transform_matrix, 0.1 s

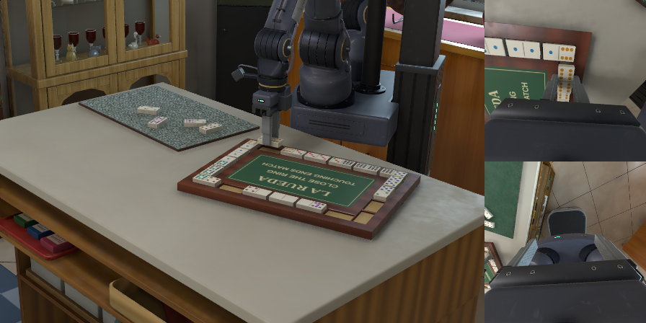R 309 3 316, 0 0 -100, 0 -100 0, 110. L 101 495 51, -1 0 -100, -13 -99 0, 27. Base. Camera -447 2178 713, 32 -87 -38, -93 -35 3
right matrix: 1.000 0.000 -0.002 0.309 0.000 -1.000 -0.002 0.003 -0.002 0.002 -1.000 0.316; gripper: 0.110
left matrix: 0.991 -0.132 -0.006 0.101 -0.132 -0.991 -0.002 0.495 -0.005 0.003 -1.000 0.051; gripper: 0.027
base: 0.000 0.000 0.000

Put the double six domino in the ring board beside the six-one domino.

right matrix: 1.000 0.000 -0.001 0.309 0.000 -1.000 -0.001 0.003 -0.001 0.001 -1.000 0.316
left matrix: 0.991 -0.132 -0.006 0.100 -0.132 -0.991 -0.002 0.495 -0.006 0.003 -1.000 0.043; gripper: 0.015
